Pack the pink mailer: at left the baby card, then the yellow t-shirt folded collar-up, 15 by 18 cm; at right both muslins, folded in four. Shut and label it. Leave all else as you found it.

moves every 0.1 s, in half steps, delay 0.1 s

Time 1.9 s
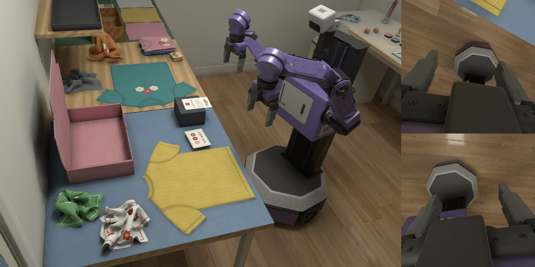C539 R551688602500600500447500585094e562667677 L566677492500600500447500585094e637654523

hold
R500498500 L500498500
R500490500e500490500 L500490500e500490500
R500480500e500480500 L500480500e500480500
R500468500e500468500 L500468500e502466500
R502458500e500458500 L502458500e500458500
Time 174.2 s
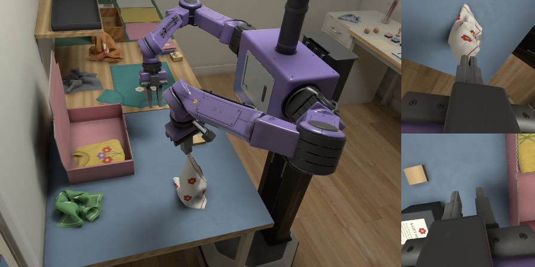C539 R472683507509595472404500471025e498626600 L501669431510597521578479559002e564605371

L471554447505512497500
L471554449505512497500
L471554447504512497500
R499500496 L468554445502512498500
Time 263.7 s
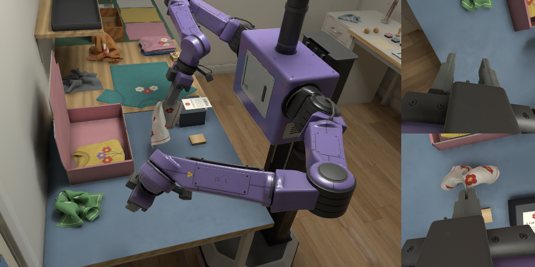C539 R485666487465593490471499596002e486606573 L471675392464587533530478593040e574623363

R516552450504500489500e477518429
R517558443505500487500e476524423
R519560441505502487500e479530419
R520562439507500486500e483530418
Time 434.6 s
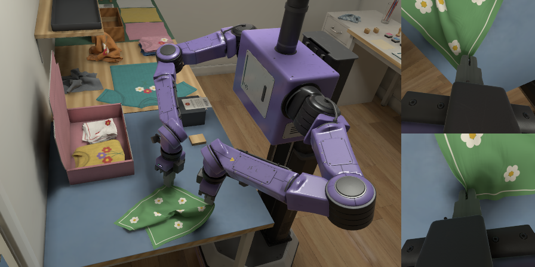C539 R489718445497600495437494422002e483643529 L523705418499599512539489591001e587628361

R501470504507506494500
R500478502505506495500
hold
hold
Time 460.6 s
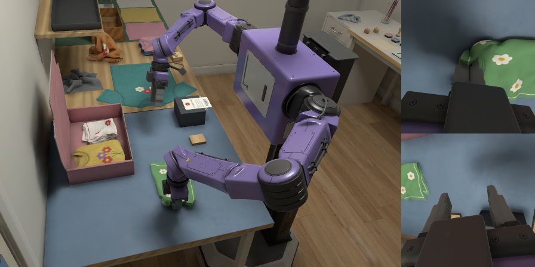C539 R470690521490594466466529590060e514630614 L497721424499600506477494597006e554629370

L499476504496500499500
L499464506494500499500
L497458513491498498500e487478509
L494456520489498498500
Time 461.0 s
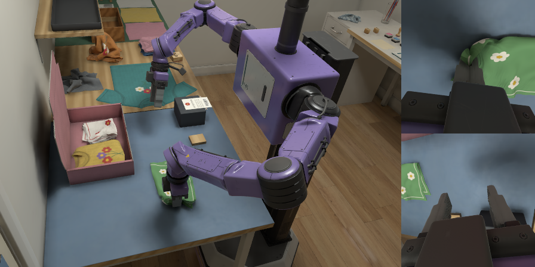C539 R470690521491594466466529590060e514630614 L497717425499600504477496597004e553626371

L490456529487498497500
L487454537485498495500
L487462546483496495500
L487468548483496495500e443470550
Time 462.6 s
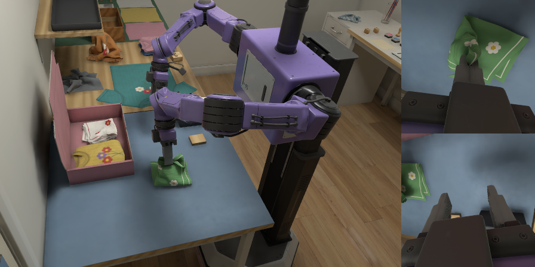C539 R470690521491594466466529590060e514630614 L487706458511594467471535589004e521616415

L488536543487498497500
L489536537491500496500
L491534528494500499500e489536545
L495532517e493532526
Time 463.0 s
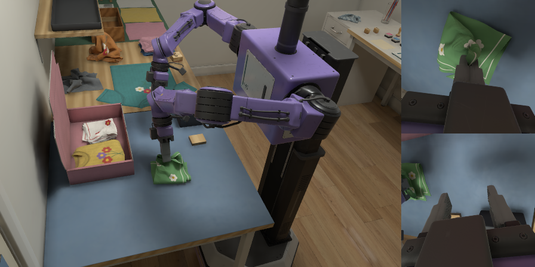C539 R470690521490594466466529590060e514630614 L485712466514591460471542586004e518621427

L496526511498500500500
L499520506
hold
L500506502
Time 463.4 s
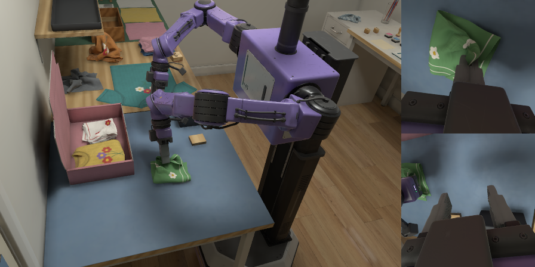C539 R470690521490594466466529590060e514630614 L485717468514590459471543585004e517625430

hold
hold
hold
L500492500
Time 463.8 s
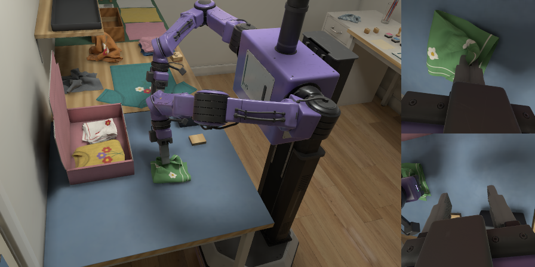C539 R470690521491594466466529590060e514630614 L485717468514590459471543585004e517625430

L500486502
L501482504
L501484504500500500505
L499488506502500502500
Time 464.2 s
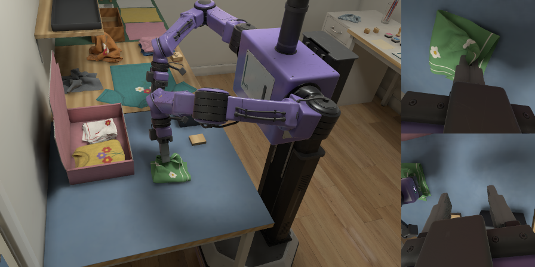C539 R470690521491594466466529590060e514630614 L485715469514590459471543585008e517623430

L498494509507500503514
L496500511511500504500
L496502511515500505516
L497504513518500507500e502508469
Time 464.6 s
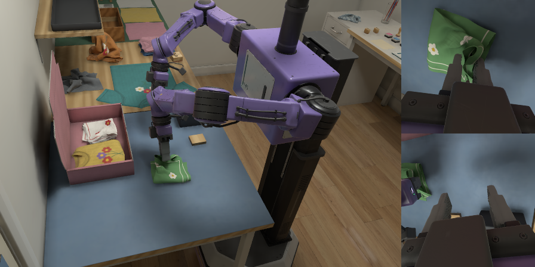C539 R470690521491594466466529590060e514630614 L484714470512593464470538588038e517623428

L497504513520500506507
L496502511515500505500
L497500507511500504500
L499500504507500503500
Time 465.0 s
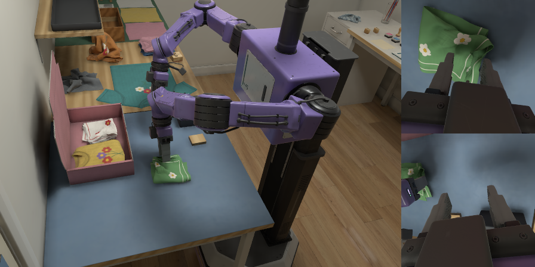C539 R470690521490594466466529590060e514630614 L484714473509596474469528591045e518624423

hold
hold
hold
L501472496505500503500
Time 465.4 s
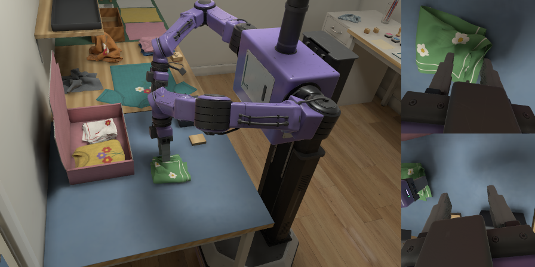C539 R470690521491594466466529590060e514630614 L483714473508597475469526591045e518624422

L500444490507500507500
L498426482510500510500e520452447
R502498498 L501428473513502512500e526458436
R502498491502502500500 L500438461513506514500e531468424
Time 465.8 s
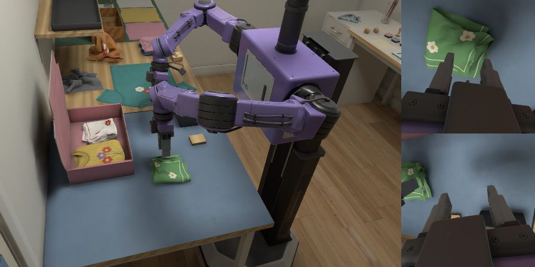C539 R470690521491594466466529590060e514630614 L483704470503598481468519593045e521616414

R503500485502504500500 L500446451513510514500
R506500478502506500500 L500454439511512514500
R507500472504506499503 L500456429511514516497
R508498468504508499500 L502460420511518516500e565492401
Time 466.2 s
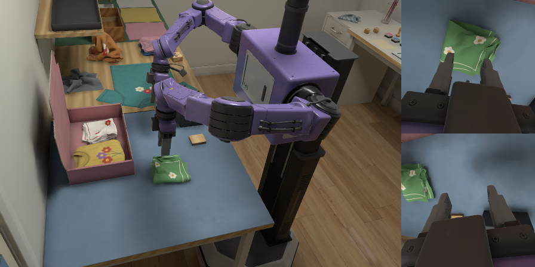C539 R471690518490594468469528591061e511630612 L483695460492599489473509596042e529611399

R506500462506510499500 L501462414511520516500e573504399
R508500458506512499500 L502466408511520516500e582514402
R509500453506512499500e453496461 L499468406511520516500e589518408
R510500451506512499500 L499472406509522516500e590522420
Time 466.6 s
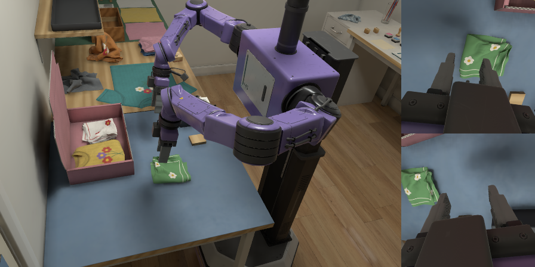C539 R472690510489595472476525594063e503628606 L483688444481598498485499599042e543613381

R512500451506512499500 L498474411509522514497e591528428
R510498449506514499500 L497476415509520514500
R512500447506514499503 L496480419509518513500
R511500445507516496500 L491482426508516511500
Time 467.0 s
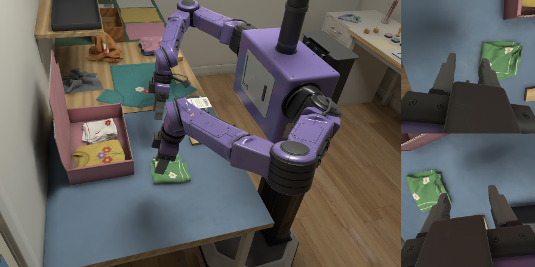C539 R474690501488596477484521596064e494626596 L483684428473596507499492600039e559617369

R510502441507518496500e452486426 L488486433508516511500
R513504432509522494500e450490414 L485488436510516510500
R514508420509526494500 L482488434510516508500
R516512407511530492500 L479486435510516508500
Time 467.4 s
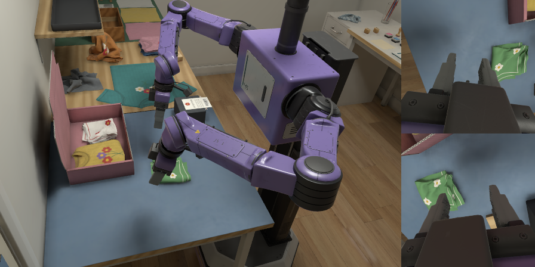C539 R476691489488598484497516599066e485624581 L480681417468593516509486599039e569621365

R516516399512532489500 L476488433508516509500
R517516392512534487503e471486359 L475490436510516508500
R516516390512536487500e483494358 L475490436508516509500
R519516394510536488500e495500366 L474490442508514509500
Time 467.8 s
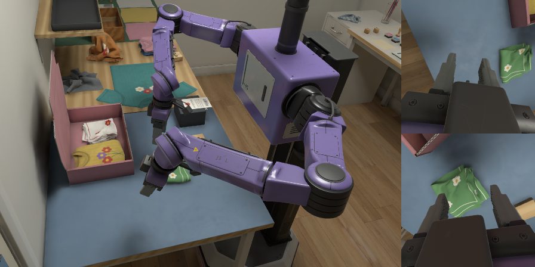C539 R479694470493600494519508598069e479621556 L475679405466591525520481596039e573624363

R516516401510534490500e505504374 L477492446508512509500
R515514411508530490500e512508389 L479494455507510507500
R513512424508526490500e516508409 L482494461505510505500
R509510443505520493500e515510432 L486496472503508504500
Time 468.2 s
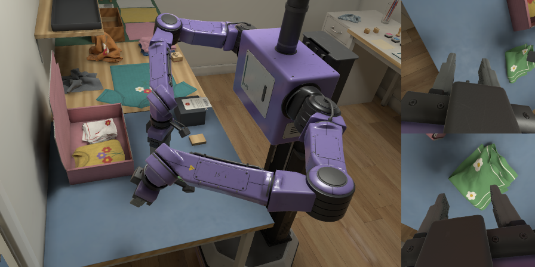C539 R482697454499600501538499592069e481622535 L472678396464588531528478594039e574625363

R506508462503514495500 L490496482
R502504481 L494498493
hold
L500500500500500500500
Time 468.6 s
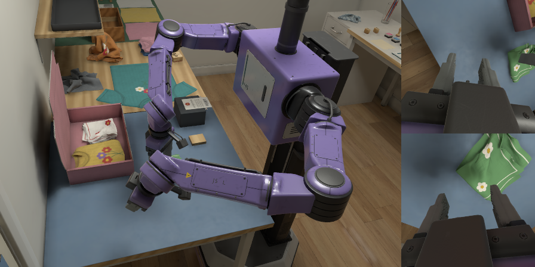C539 R483698449501600503544497590069e482622529 L470678394464587533530478593039e573625363

L500500500
hold
R500504500500502500500
R495522503500508500500
R487546505502516500500
